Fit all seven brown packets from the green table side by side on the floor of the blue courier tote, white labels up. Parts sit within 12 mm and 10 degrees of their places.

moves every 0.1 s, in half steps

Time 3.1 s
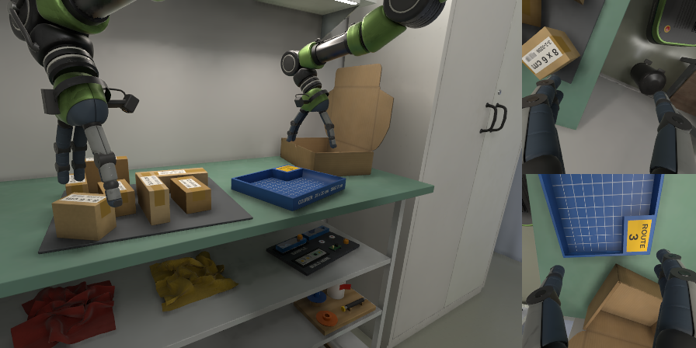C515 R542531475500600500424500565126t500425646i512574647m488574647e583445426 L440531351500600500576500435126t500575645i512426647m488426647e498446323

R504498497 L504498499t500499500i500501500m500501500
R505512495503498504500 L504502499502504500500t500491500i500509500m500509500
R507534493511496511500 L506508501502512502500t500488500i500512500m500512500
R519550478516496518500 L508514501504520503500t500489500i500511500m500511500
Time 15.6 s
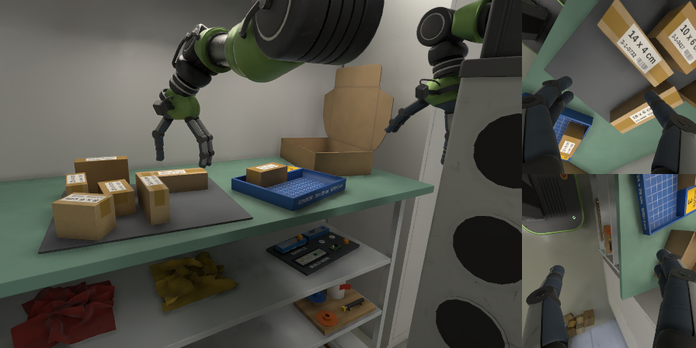C515 R592521415482594529452466581126t500425646i512574647m488574647e634451338 L456534410501600501406501534102t500560645i512441647m488441647e514476328

L379502375498472502500
L379502375498474502500
L379504377498474502500
L385506382500474502500
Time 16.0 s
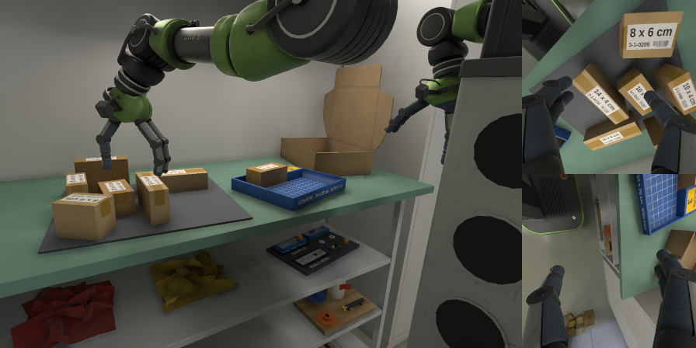C515 R592521415482594529452466581126t500425646i512574647m488574647e634451338 L436534390502600501402501520102t500560645i512441647m488441647e518476330

L404514403499478504500
L427518426499484504500
L455516456498490502500
hold
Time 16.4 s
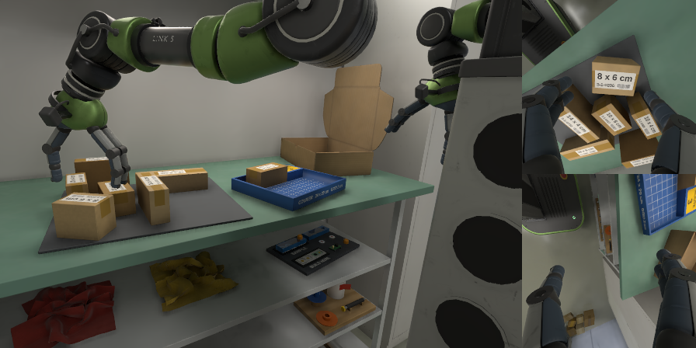C515 R592521415482594529452466581126t500425646i512574647m488574647e634451338 L423537377501600501400500509102t500560645i512441647m488441647e516476334

hold
hold
hold
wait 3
L502500502
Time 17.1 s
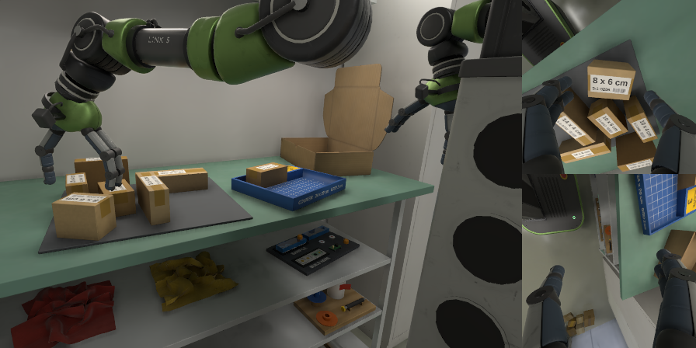C515 R592521415482594529452466581126t500425646i512574647m488574647e634451338 L422537376500600500400500509102t500560645i512441647m488441647e515476335

hold
hold
hold
L498512502t500496500i500504500m500504500
L496526503500502502500t500495500i500505500m500505500
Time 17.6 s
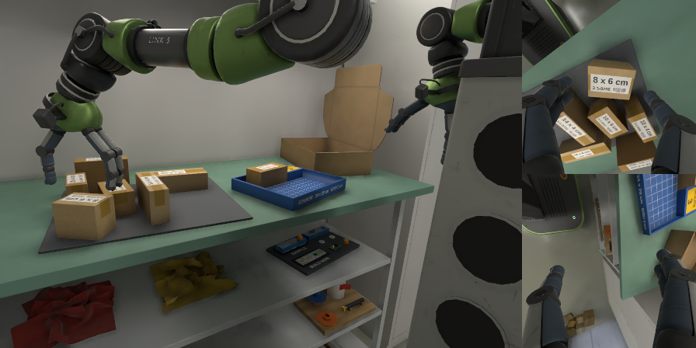C515 R592521415482594529452466581126t500425646i512574647m488574647e634451338 L422537376500600500400500509101t500560645i512441647m488441647e515476335

L496542503t500495500i500505500m500505500
L497552504t500495500i500505500m500505500
L500550502t500495500i500505500m500505500
L500542500t500495500i500505500m500505500
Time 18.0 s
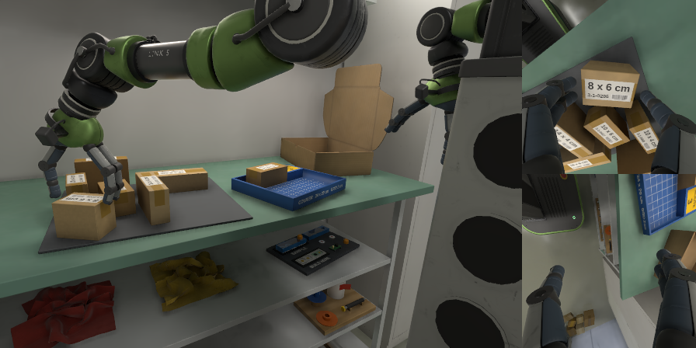C515 R592521415482594529452466581126t500425646i512574647m488574647e634451338 L421545377500600500400500509089t500554645i512448646m488448646e514476335

L500526500t500495500i500505500m500505500
Lt500495500i500505500m500505500
Lt500495500i500505500m500505500
Lt500495500i500505500m500505500
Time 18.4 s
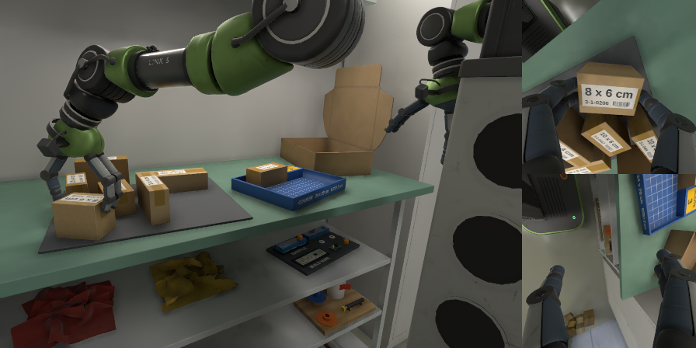C515 R592521415482594529452466581126t500425646i512574647m488574647e634451338 L421548377500600500400500509077t500548645i512454646m488454646e514476335

Lt500499500i500501500m500501500
Lt500495500i500503500m500503500
Lt500492500i500505500m500505500
hold
L502490500t500492500i500506500m500506500
L502472500i500507500
L504442503m500507500
L509408507
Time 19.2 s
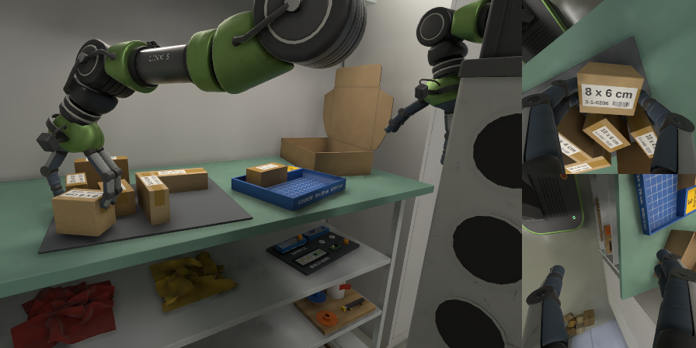C515 R592521415483594529452466581126t500425646i512574647m488574647e634451338 L421545377500600500400500509075t500546645i512454646m488454646e514476335

L529386522500504500500
L555376542500510500500
L586392566500514498500
L610420585500518498500
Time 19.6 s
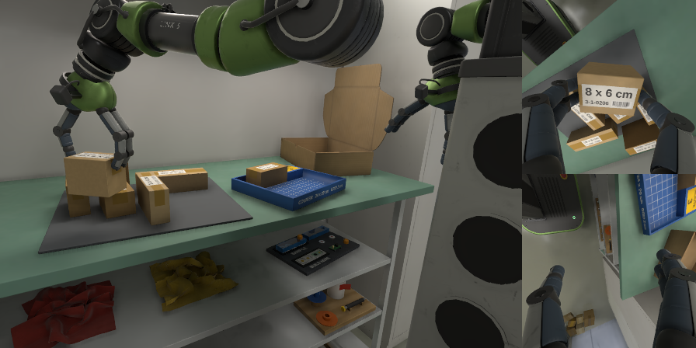C515 R592521415483594529452466581126t500425646i512574647m488574647e634451338 L428527382499600500401499513075t500546645i512454646m488454646e518476332

L626452599500520498500
L635476607500522498500
L639492609500522498500
L641498610500522498500
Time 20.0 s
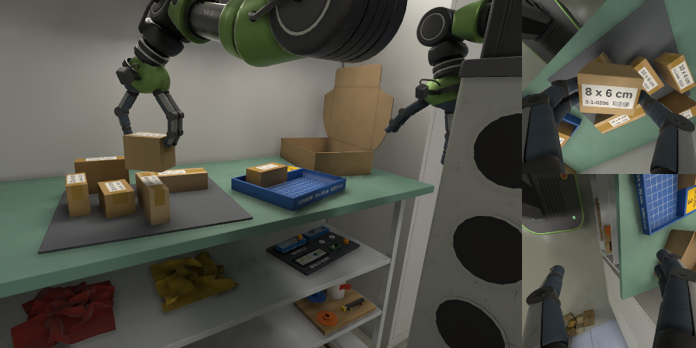C515 R592521415482594529452466581126t500425646i512574647m488574647e634451338 L449520399499600500403499525075t500546645i512454646m488454646e518475326

L641500610502522498500
L641502611502522498500
L641502611500522498500
L643502612500522498500
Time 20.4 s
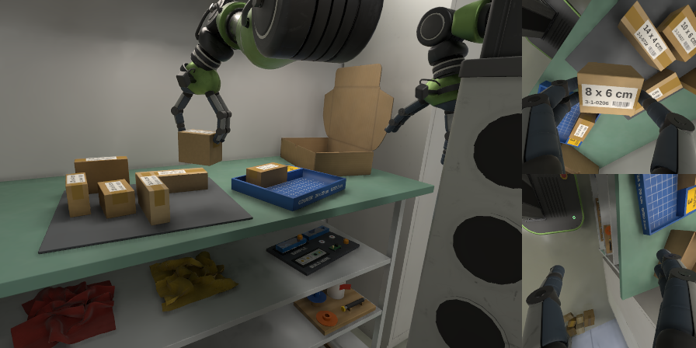C515 R592521415483594529452466581126t500425646i512574647m488574647e634451338 L471521416499600500407499536075t500546645i512454646m488454646e512476327

L643500612500522498500
L643500612500524498500
L643500612500524498500
L640500613502524498500
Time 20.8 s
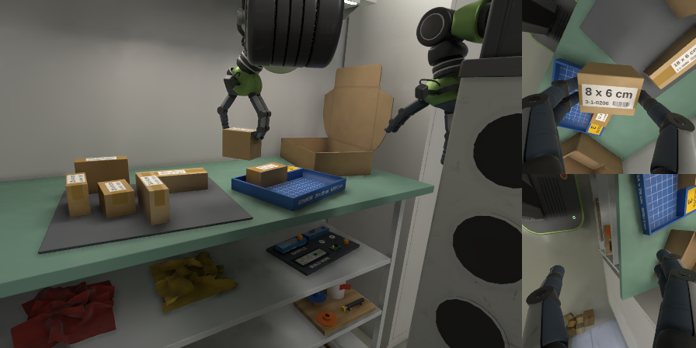C515 R592521415483594529452466581126t500425646i512574647m488574647e634451338 L494521433499600500412500548075t500546645i512454646m488454646e508476340

L641500611502522498500
L643500612502522498500
L643502612500522498500
L641506610500522498500
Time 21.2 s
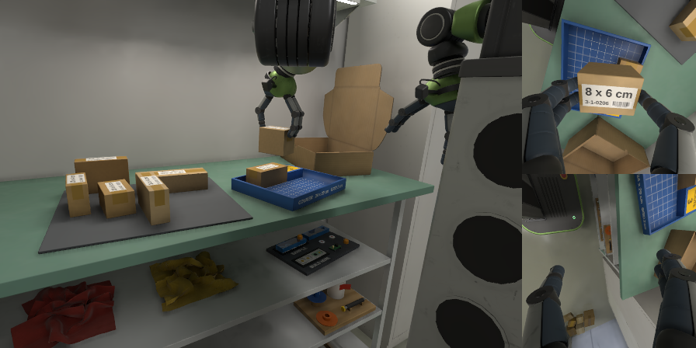C515 R592521415483594529452466581126t500425646i512574647m488574647e634451338 L516521451499600500419500558075t500546645i512454646m488454646e513474357

L633522604500522498500
L622548597500520500500
L599568576502516500500
L566576549502510498500
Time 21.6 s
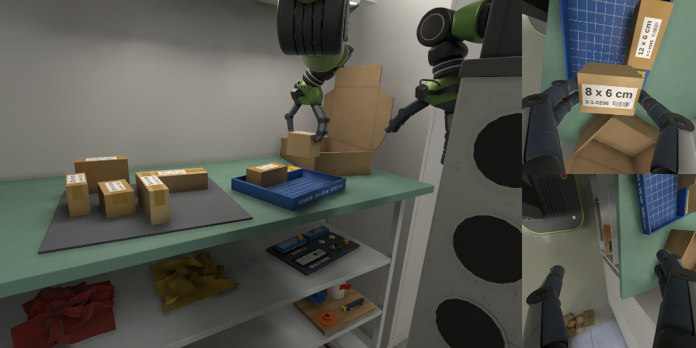C515 R592521415482594529452466581126t500425646i512574647m488574647e634451338 L537527467499600499426500567075t500546645i512454646m488454646e521468374

L535564525502506498500
L513540508
L502518500
hold
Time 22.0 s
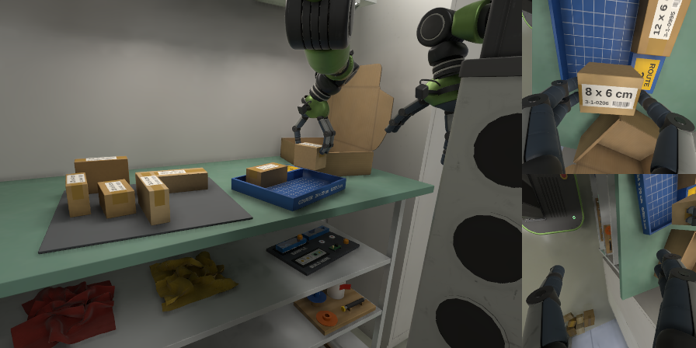C515 R592521415482594529452466581126t500425646i512574647m488574647e635451338 L541535470500600500427500569075t500546645i512454646m488454646e524466379

hold
hold
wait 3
L499498496
hold
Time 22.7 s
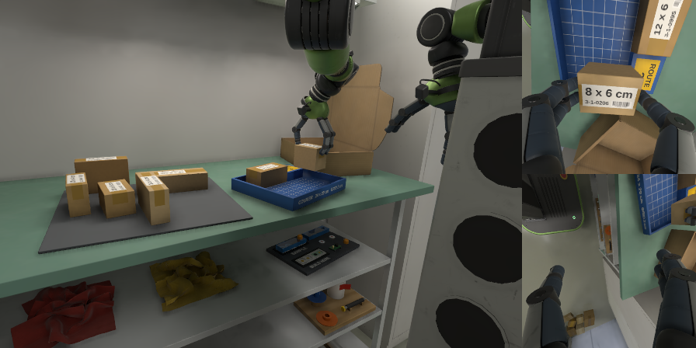C515 R592521415482594529452466581126t500425646i512574647m488574647e634451338 L541536470500600500427500569075t500546645i512454646m488454646e524466378

hold
hold
L499512496
L497526496498502500500
L497538496
